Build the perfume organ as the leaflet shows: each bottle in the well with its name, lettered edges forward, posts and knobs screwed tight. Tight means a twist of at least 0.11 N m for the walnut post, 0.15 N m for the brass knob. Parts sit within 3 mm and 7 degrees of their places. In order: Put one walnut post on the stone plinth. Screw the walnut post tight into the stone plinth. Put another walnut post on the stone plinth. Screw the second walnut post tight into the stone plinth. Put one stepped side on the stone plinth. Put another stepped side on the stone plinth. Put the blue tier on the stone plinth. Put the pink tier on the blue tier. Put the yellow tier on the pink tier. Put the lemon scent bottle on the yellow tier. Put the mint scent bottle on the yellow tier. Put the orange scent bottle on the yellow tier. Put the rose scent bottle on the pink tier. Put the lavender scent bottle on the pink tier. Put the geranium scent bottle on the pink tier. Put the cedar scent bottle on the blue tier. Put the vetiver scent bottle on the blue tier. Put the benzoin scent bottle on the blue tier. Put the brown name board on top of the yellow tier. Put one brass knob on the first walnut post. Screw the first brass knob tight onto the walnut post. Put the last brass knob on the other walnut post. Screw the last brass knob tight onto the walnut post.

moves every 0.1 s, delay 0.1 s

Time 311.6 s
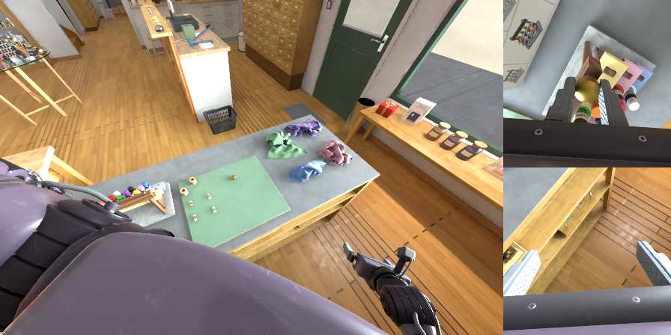C553 R590653277526577559591500459110e554605158 L338651309501600501431500572026e383523281

L501499498501554500500
L501499498501554500500
L501499498501549501510
L501499498501531501509
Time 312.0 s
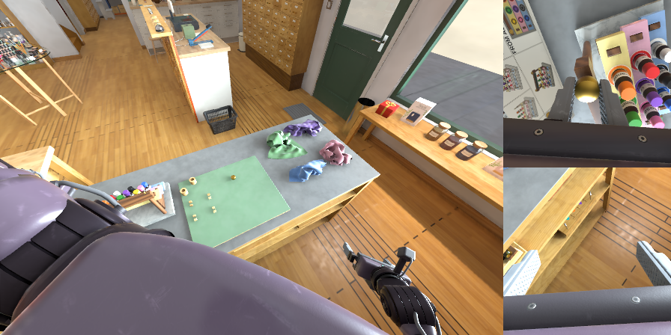C553 R590653277526577559591500459110e554605158 L338651309500600500506500600026e386522287

L501499498500511500500
hold
hold
L500498500501500500500
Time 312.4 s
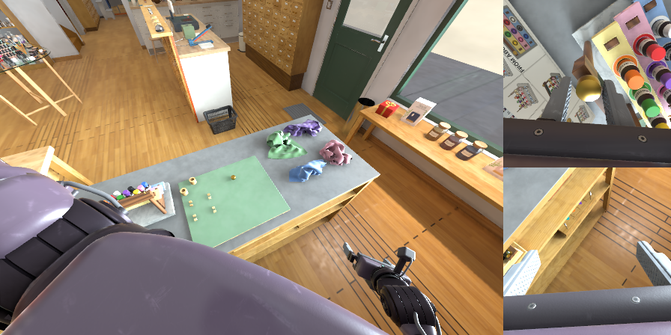C553 R590653277526577559591500459110e554605158 L338651309500600500524500597035e387523290

L500499500
hold
hold
hold
hold
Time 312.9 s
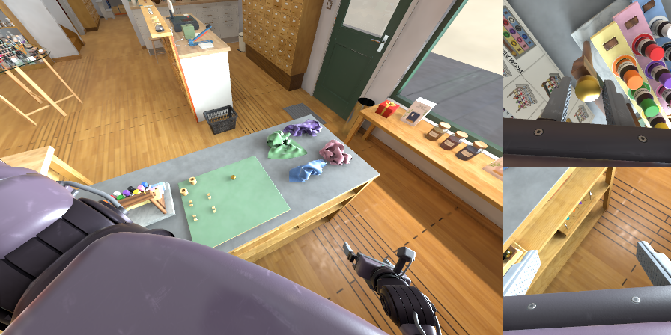C553 R590653277526577559591500459110e554605158 L338651309501600501524499597035e387523290

L500499498500477500500
L500499499500454500500
L501499499500447500500
L501499498500447500500
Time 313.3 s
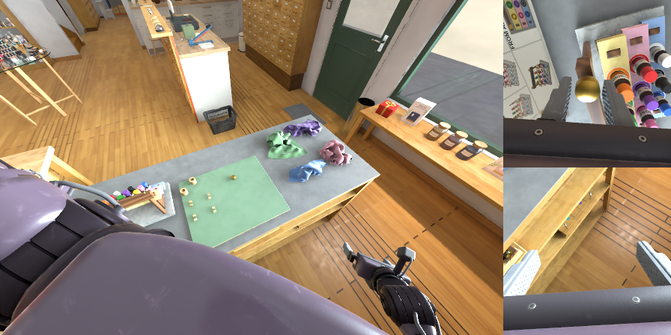C553 R590653277526577559591500459110e554605158 L338651309500600501480499598035e386522287

L501499499500447499500
L501499499500447499500
L501499499499446500500e493503484
L500499499499446500500
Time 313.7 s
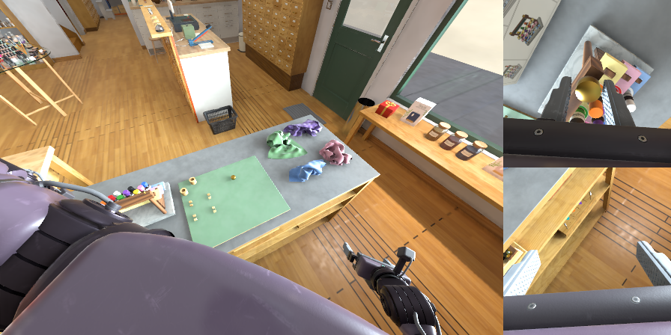C553 R590653277526577559591500459110e554605158 L338651309501600501414500552035e383523282

L500499499500447500500
L500499499500447500500
L501498500500447500500
L501499499500447500500
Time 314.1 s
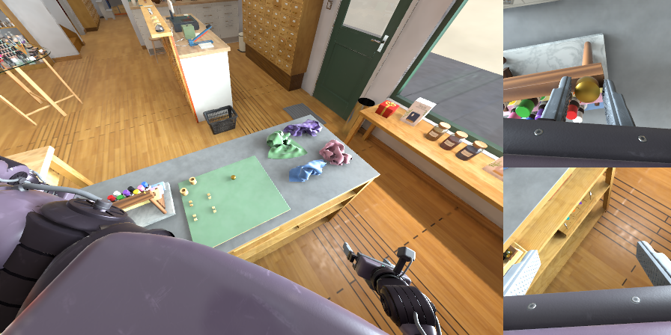C553 R590653277526577559591500459110e554605158 L338651309500600501404500472035e381524275

L501499499500447499500
L500499499500447499500
L501499499499447500500e494510487
L501499499499447500500
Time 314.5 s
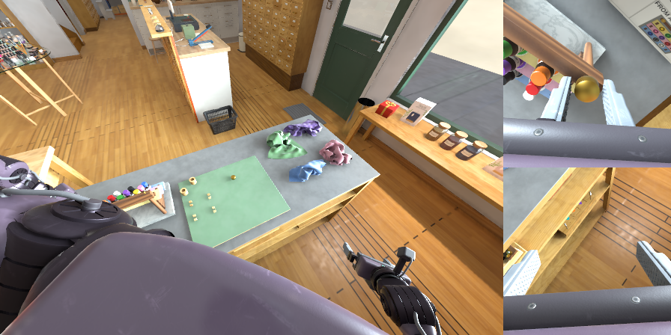C553 R590653277526577559591500459110e554605158 L338651309500600501455501411035e378527270

L501499500500447500500
L500499499500447500500
L500499499500446499500
L501499498500446499500
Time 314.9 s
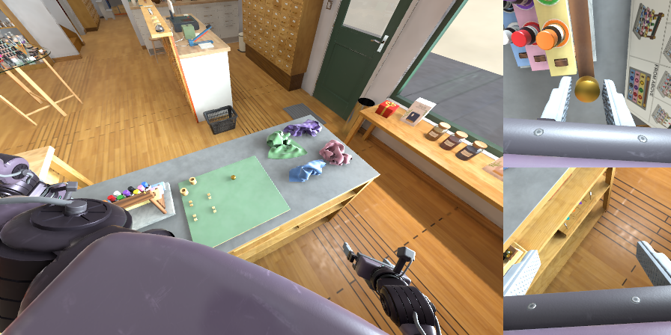C553 R590654277526577559591500459110e554605158 L338651309500600501535501406035e376531264

L501499499499447500500e496514490
L501499499499447500500
L501499500500447499500
L501499499500447499500
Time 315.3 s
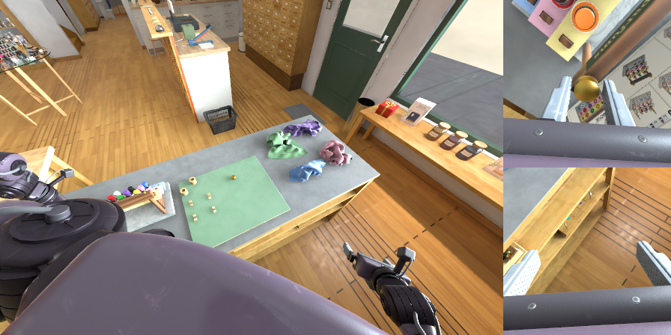C553 R590653277526577559591500459110e554605158 L338651309500600501593500462035e375537259

L500499499500447500500
L500499500500447500500
L501499499500447499500
L501499499500450499465e499514493
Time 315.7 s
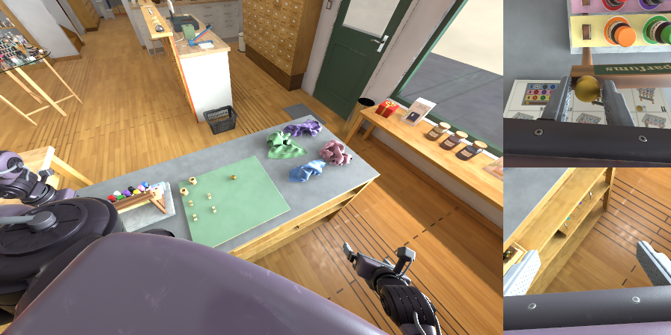C553 R590653277526577559591500459110e554605158 L338651309500600501591499542035e374542256

L501499499500469500500
L501499500500493500500
L501499500500521500500
L501499499500543500500
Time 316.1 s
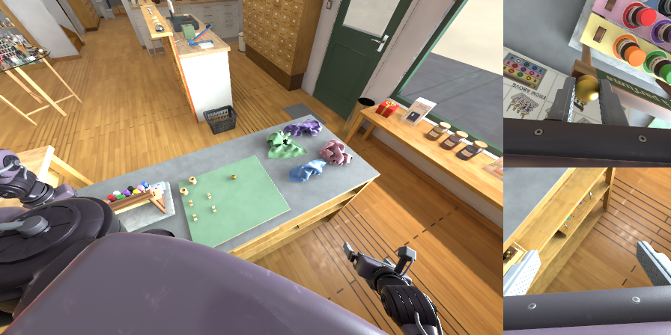C553 R590653277526576559591500459110e554605158 L338651309500600501573499568026e374545254

L501499499500552501500
L501499500500554501500e501490509
L501499499500554501500
L501499499501554501500
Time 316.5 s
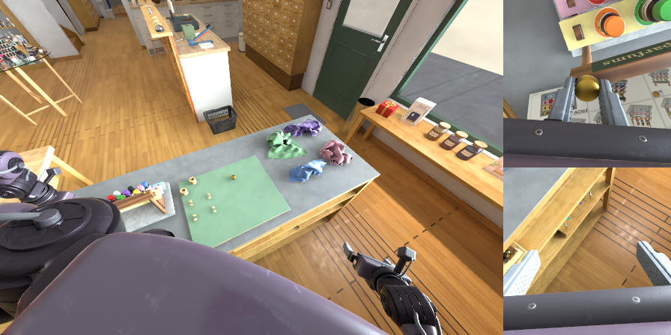C553 R590653277526577559591500459110e554605158 L338651309501600500600499496026e374540257

L501499499501554501500
L501499500500554501500
L501499499501554501500
L501499499501553501500
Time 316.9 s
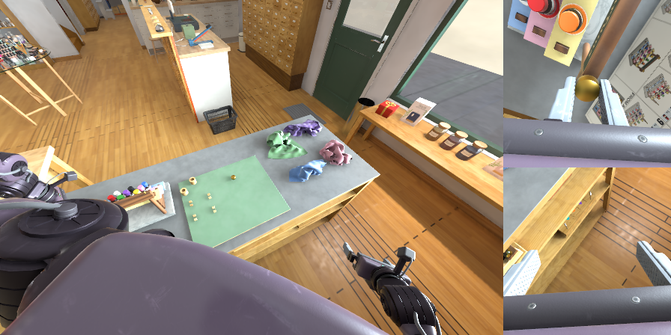C553 R590653277526577559591500459110e554605158 L338651309501600500564500423026e375534262

L501499499501553501500e503492509
L501499499501554501500
L501499499501554501500
L502499499501553500500
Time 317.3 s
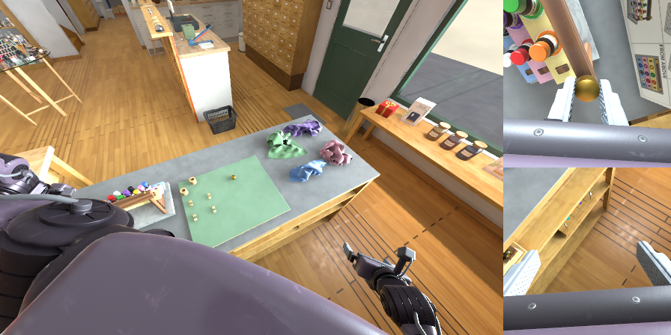C553 R590653277526577559591500459110e554605158 L338651309500600500487500401026e377530266

L502499499501553500500
L502499499501554500500
L501499498501554500500
L501499498501554500500e504496510
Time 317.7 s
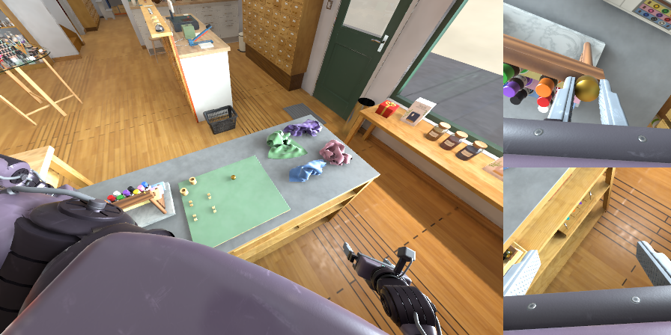C553 R590653277526577559591500459110e554605158 L338651309500600500418500442026e379526272

L501499498501553500500
L501499498501553500500
L501499498501554500500
L501499498500554500500
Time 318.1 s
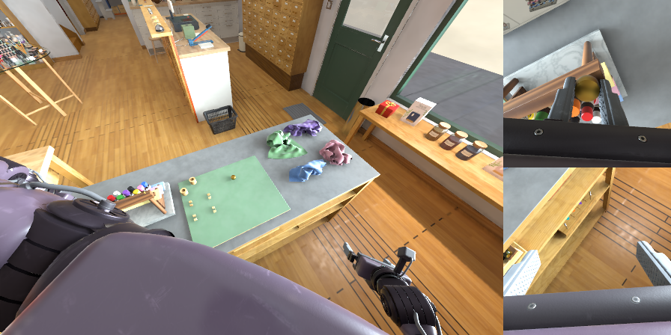C553 R590653277526577559591500459110e554605158 L338651309500600501402500521026e382523277

L501499498500553500500
L501499498501553501500
L501499498501554501500e505499511
L500499498500554501500
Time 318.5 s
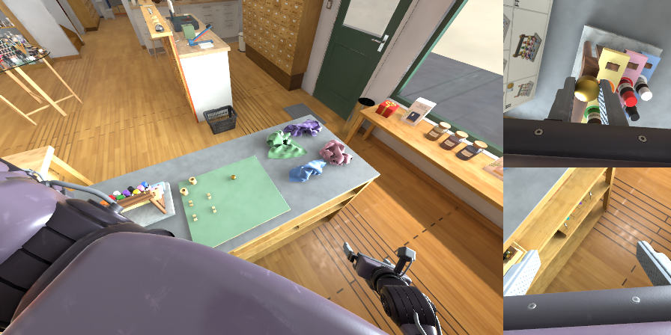C553 R590653277526577559591500459110e554605158 L338651309500600501449500586026e385522284

L500499498501554501500
L500499498501550500510
L500498498500531500509
hold
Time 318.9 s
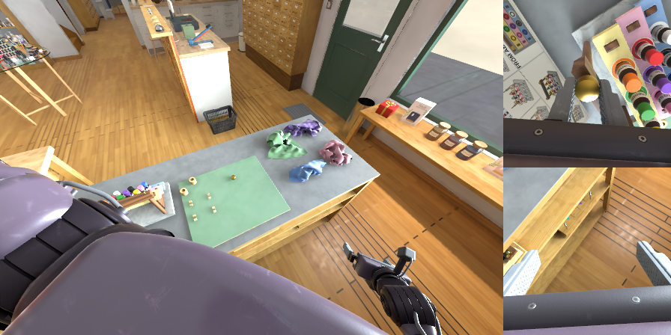C553 R590653277526577559591500459110e554605158 L338651309501600500523500597026e387523290

hold
L501498498501500500500
L501499499
hold
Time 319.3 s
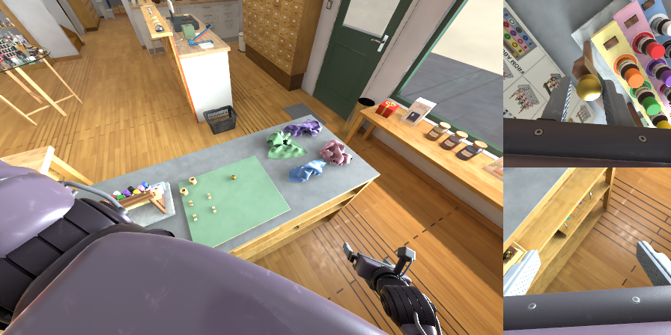C553 R590653277526577559591500459110e554605158 L338651309501600501527499596035e387522290

hold
hold
hold
hold
L501499499500477500500
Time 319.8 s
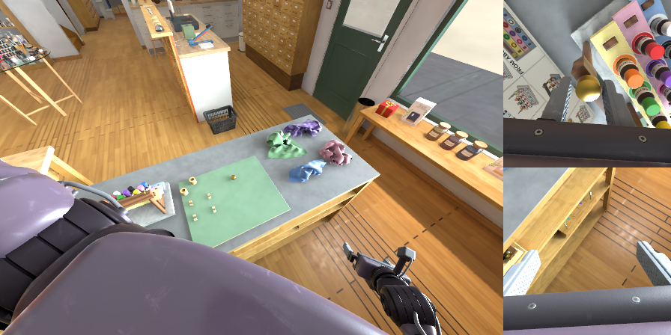C553 R590653277526577559591500459110e554605158 L338651309501600501527499596035e387523290

L500499499499454500500
L500499499499447500500
L501499499500447500500
L501499498500447500500
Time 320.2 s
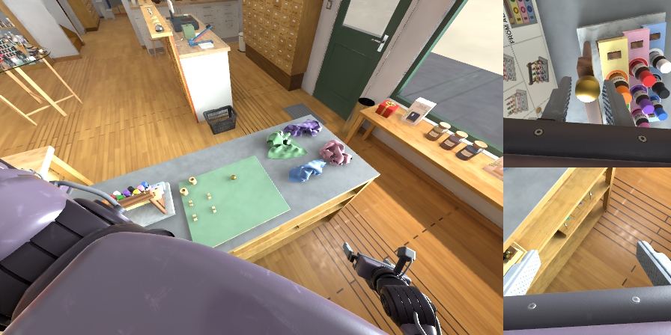C553 R590653277526577559591500459110e554605158 L338651309500600500472500596035e386522287

L501499499500447500500
L500499499500446500500
L501499499500446499500
L501499499500447499500
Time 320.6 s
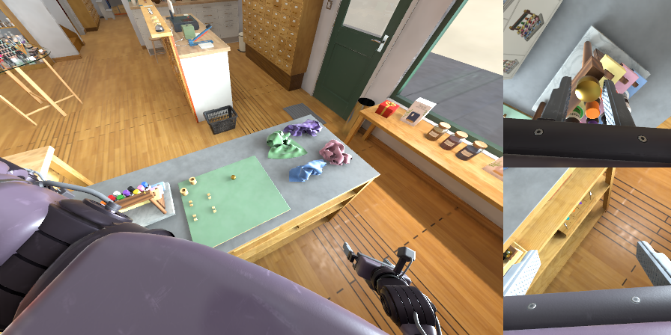C553 R590653277526577559591500459110e554605158 L338651309500600501416500554035e383523281

L500499499500447500500
L500498499499447500500e493506485
L501498499499447500500
L501499499500447500500
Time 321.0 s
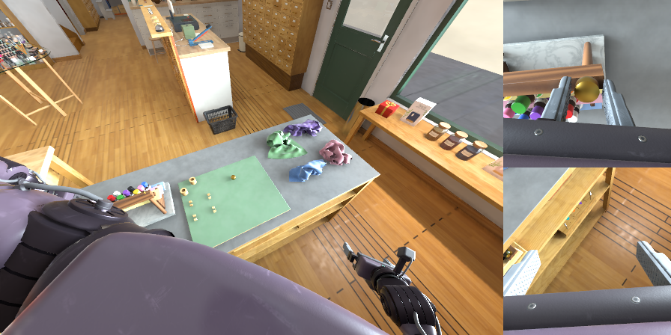C553 R590653277526577559591500459110e554605158 L338651309500600501406501465035e380525275

L500500499500446500500
L500499499500446499500
L501499499500447499500
L501499499499447500500
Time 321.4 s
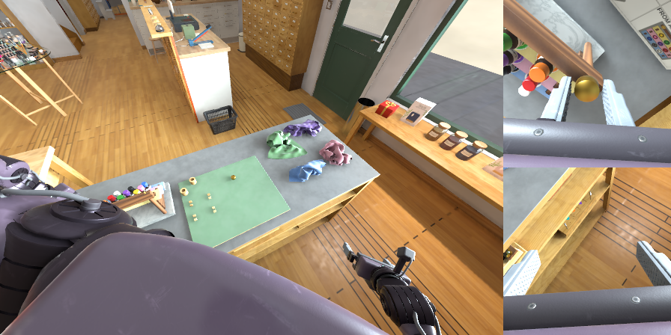C553 R590654277526577559591500459110e554605158 L338651309501600501463501407035e378528269

L501499499499447500500
L501499499500447500500e495513487
L501499499500447500500
L501499499500446499500
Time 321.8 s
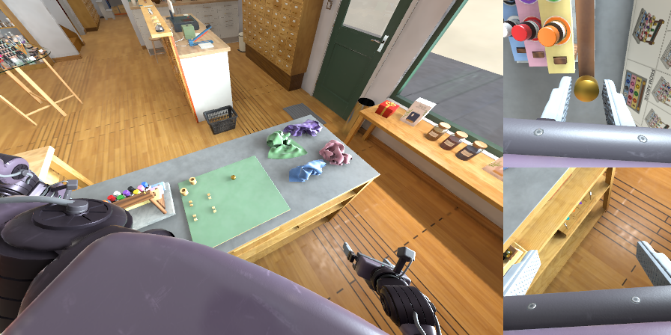C553 R590653277526577559591500459110e554605158 L338651309500600501542501409035e376532264

L500499499500446499500
L500499499499447499500
L501499500499447500500
L502499500500447500500
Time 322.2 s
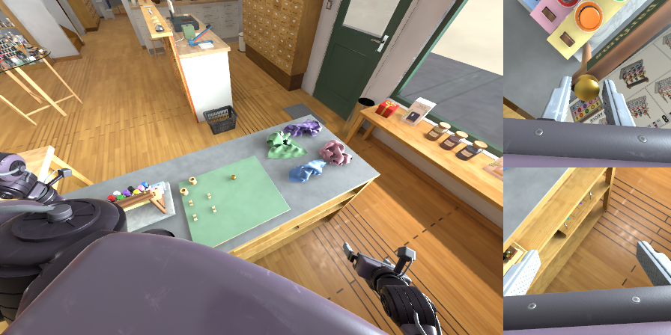C553 R590653277526577559591500459110e554605158 L338651309501600501595500470035e375537259

L501499499500447500500
L500499499500446499500e498515492
L500499499500450499465
L501499499500469500500
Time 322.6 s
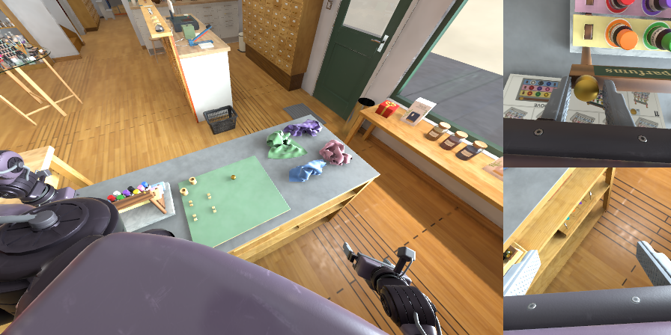C553 R590653277526577559591500459110e554605158 L338651309500600501587499550035e374542255

L501499499500493500500
L501499499500521500500
L501499500500543500500
L501499499500552501500e501490508
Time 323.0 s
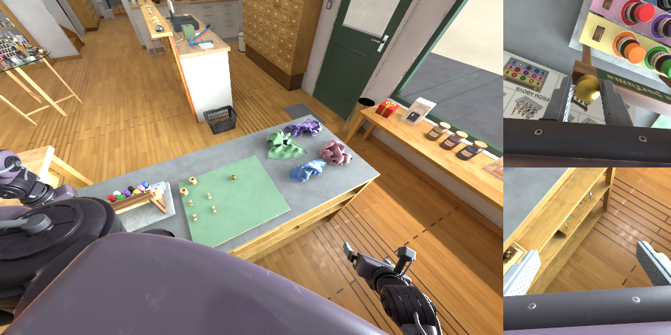C553 R590653277526577559591500459110e554605158 L338651309501600501579499561027e374543255

L501499499500554501500
L501499499501554501500
L501499499501554501500
L501499499500554501500
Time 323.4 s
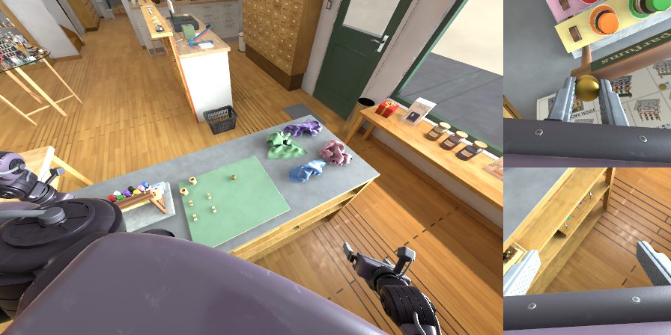C553 R590653277526577559591500459110e554605158 L338651309501600501599499484026e374538258

L501499499500554501500
L501499499501554501500
L501499499501553501500e503492508
L501499499501553501500
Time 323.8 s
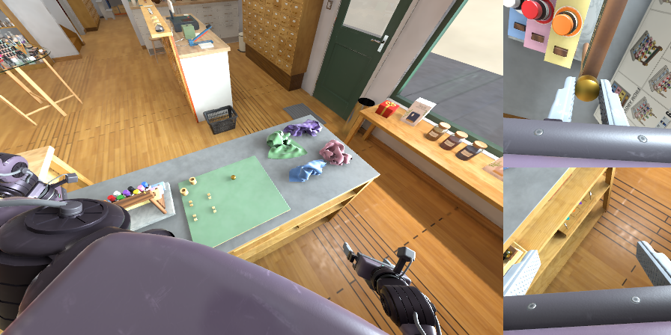C553 R590653277526577559591500459110e554605158 L338651309501600500555500416026e376532264

L501499499501554501500
L501499499501554501500
L501499499501554500500
L501499499501553500500
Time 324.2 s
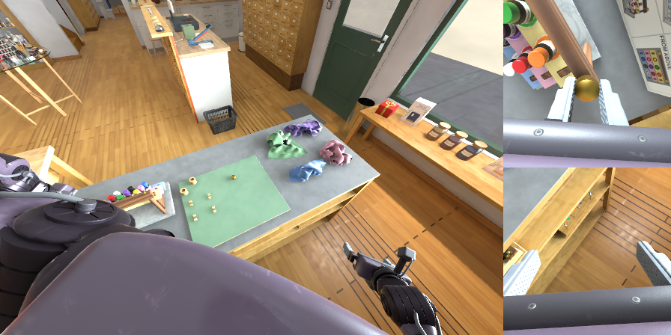C553 R590653277526577559591500459110e554605158 L338651309500600500475500403026e378528269

L501499499501553500500
L501499499501554500500
L501499499501554500500e504496509
L501499499501553500500
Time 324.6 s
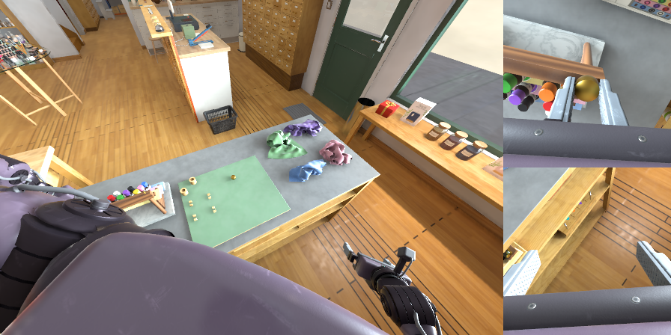C553 R590653277526577559591500459110e554605158 L338651309500600500412500453026e380525275

L501499498501553500500
L501499498501554500500
L501499498501554500500
L501499498500554500500
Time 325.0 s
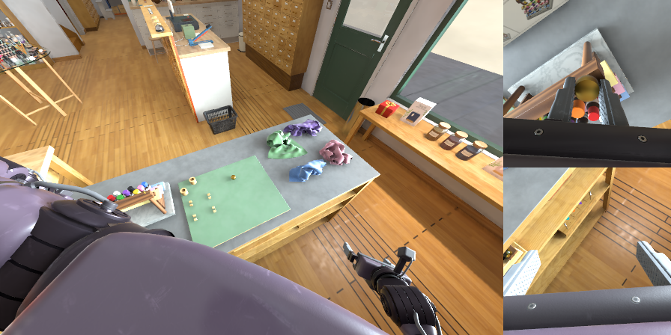C553 R590653277526577559591500459110e554605158 L338651309500600501405500533026e383523280

L501499498500554501500
L502499499501555500500
L502499499500555500500
L502499498500555500500e505502512
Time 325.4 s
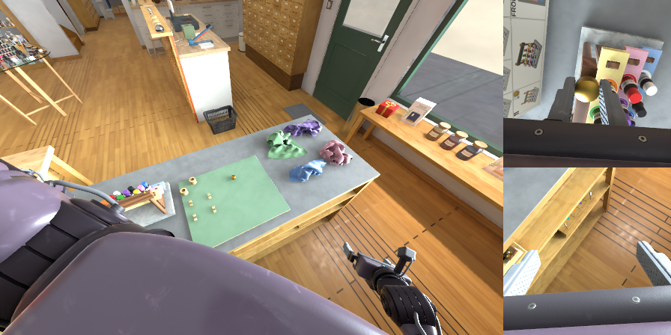C553 R590653277526577559591500459110e554605158 L338651309500600501459499591027e386522286

L501499498501551501500
L500499498501532501500
L500499498500512500500
hold
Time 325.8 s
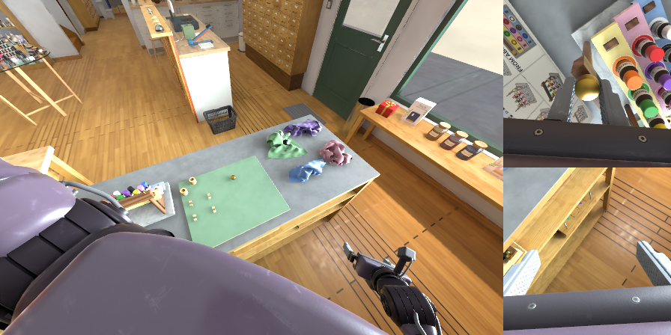C553 R590653277526577559591500459110e554605158 L338651309500600501525499597027e388522291

hold
L500499499500500500511
hold
hold
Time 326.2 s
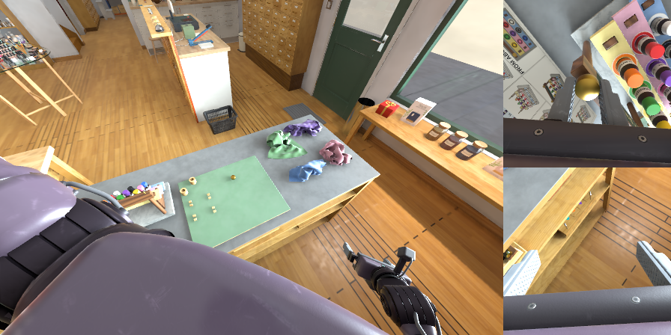C553 R590653277526577559591500459110e554605158 L338651309501600500527499596027e388523291

hold
L500493499
L501482499e508489504
L501480499e508487503
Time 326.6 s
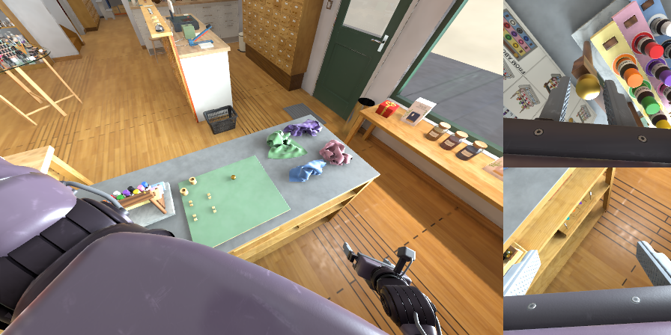C553 R590653277526577559591500459110e554605158 L338649309501600501527499596037e388522291

L501489498e501493495
Le495498489
Le494499487
L500499499e494499487
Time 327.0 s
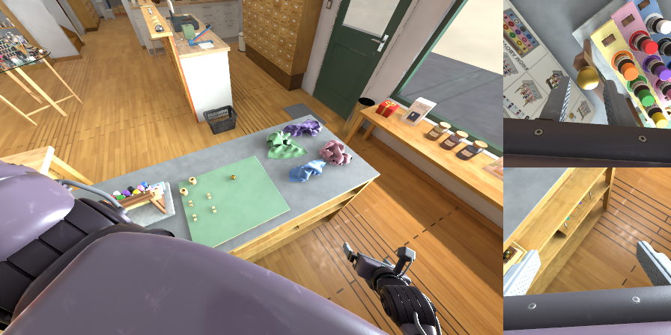C553 R590653277526577559591500459110e554605158 L338645309500600501527499596037e389518289

L503495500500499500504e498496491
L508486503500495500500e506488498
L516483508500489500500e510484502
L526488513500482500500
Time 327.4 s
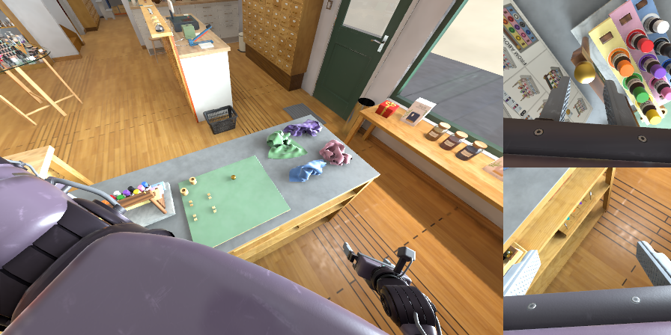C553 R590653277527576559591500459110e554605158 L340642310500600501521499598037e389516286

L533497518500477500500
L537502521500474500500
L538503522500472500500
L539503522500471500500
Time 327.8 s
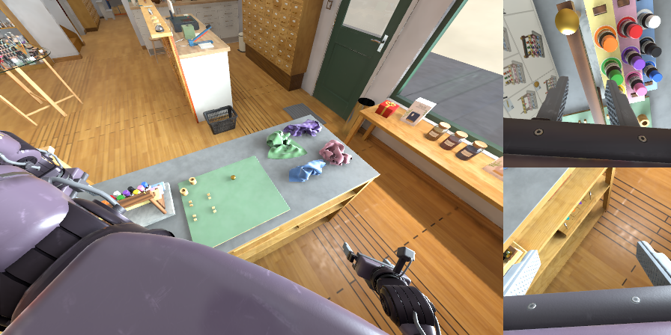C553 R590654277526577559591500459110e554605158 L355641319500600501485499599041e392511285

L540502521500471500500
L540502521500472500500
L540502522500472500500
L540503522500471500500
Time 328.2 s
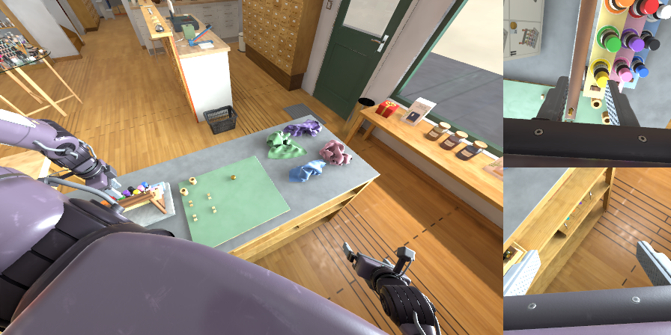C553 R590654277526577559591500459110e554605158 L372642329500600501444499583041e391511285

L539502522500471500500
L539502521500472499500
L540502521500472499500
L540502522500471500500
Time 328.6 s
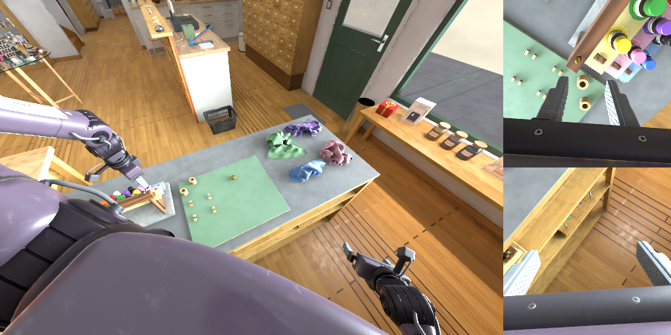C553 R590654277526577559591500459110e554605158 L389644339500600500414500551041e388518286

L540503522500471500500
L540503522500472500500
L535502519500475500500
L525501513500481500500
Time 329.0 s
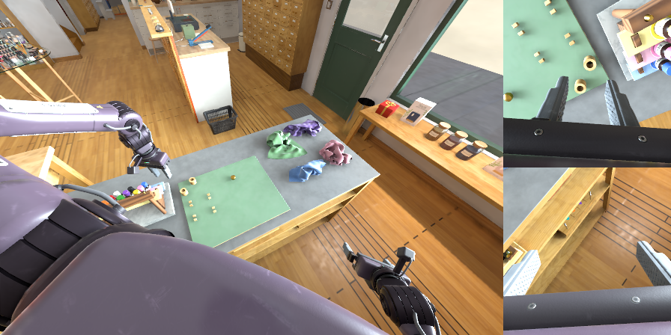C553 R590654277526577559591500459110e554605158 L407645350500600500401500510041e384532291

L517501509500486500500e493549500
L515500508501488500500e496567497
L515500507500489500500e503563500
L517501506500489500500e508536507
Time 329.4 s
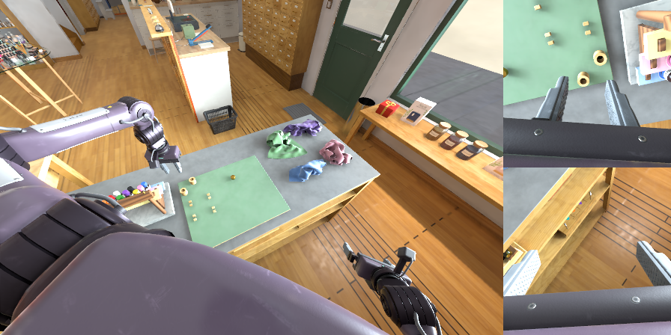C553 R590653277526577559591500459110e554604157 L415645355500600501401500487041e382554292

L520502508500489500500e510514513
L520501509500488501500e511506516
L519500510500487501500e511503516
L519500510500486500500e512501517
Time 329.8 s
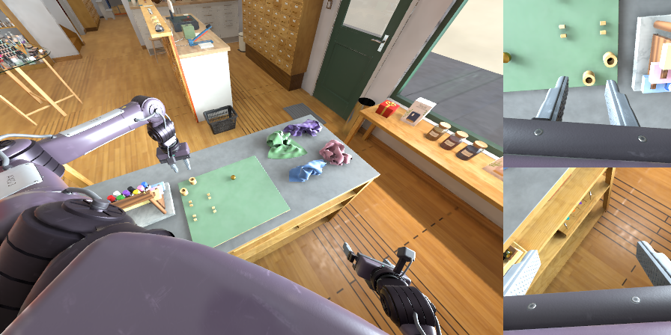C553 R590653277526577559591500459110e554604157 L423647359500600500405500469041e386565297

L524501513500482500500e515502519
L531502517501478500500e521505524
L536503521501475500500e526505527
L539504522500473500500e531505529
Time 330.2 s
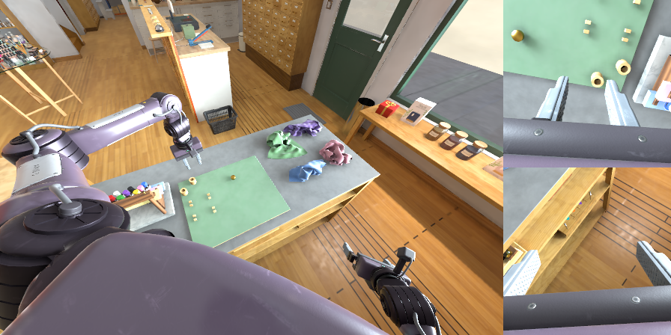C553 R590653277526577559591500459110e554604157 L435648366500600500418500442041e393566306

L540504522500472500500e534505528
L539504521500471500500e536506525
L539504521501471500500e538505523
L539504521501472500500
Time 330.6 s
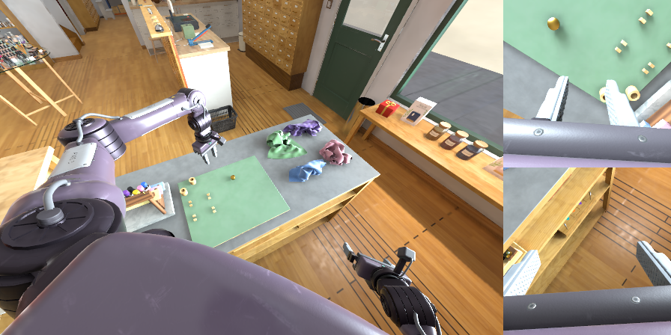C553 R590653277526577559591500459110e553604157 L451651376500600499451500413041e407568318

L535503518500475500500e540503518
L530503515500479500500e536497515
L523502512501484500500e528494511
L515501508501489500500e520495507
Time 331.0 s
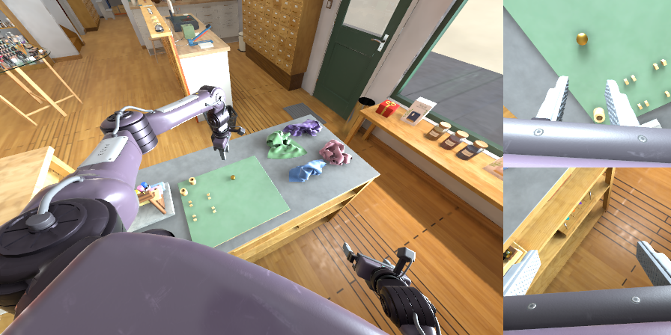C553 R589653277526577559591500459110e553604157 L466653384500600500484500401041e424569326

L507500503501493500500
L503499500
hold
hold
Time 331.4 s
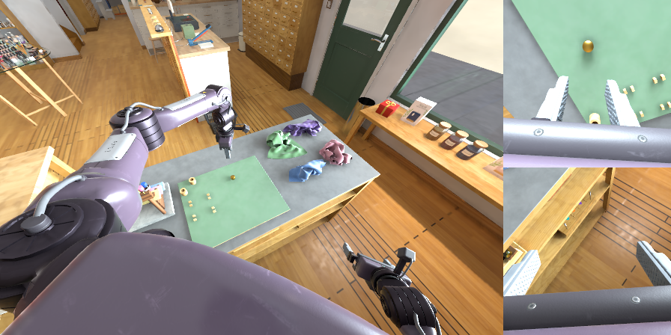C553 R589653277526577559591500459110e553604157 L469653386500600500493500400041e428567328

hold
R500502499 L500502499
R500508499e500510502 L500507498e504508501
R500514499e500518502 L500513498e503515501
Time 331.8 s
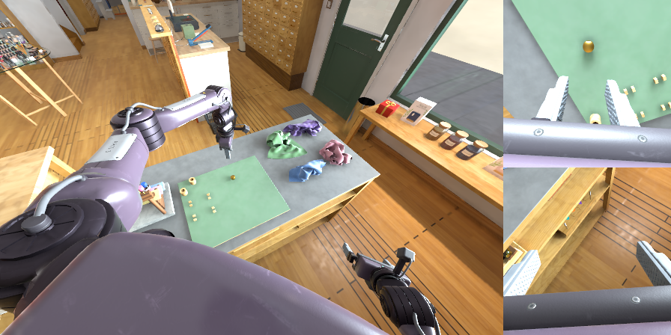C553 R589654277526577559591500459110e553604157 L469654387500600501493501400041e429567328

R500520499e501522502 L500519498e503520501
R500524499e501522502 L500523499e504522501
R500524499e501522502 L500524499e504522501
R500521498e501522502 L500520498e503521501
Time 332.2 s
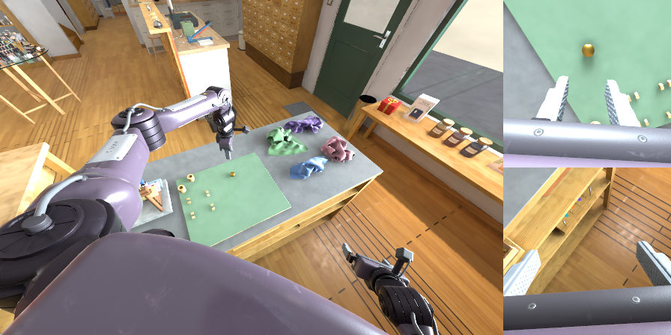C553 R589655277526577559591500459110e553603157 L469655386500600500493500400041e429567328

R500520498e501522501 L500519498e503521501
R500520498e501522502 L500519499500500500500e503521501
R500519499e500522502 L500519499e503521501
R500519499e500522502 L500518499e503520501
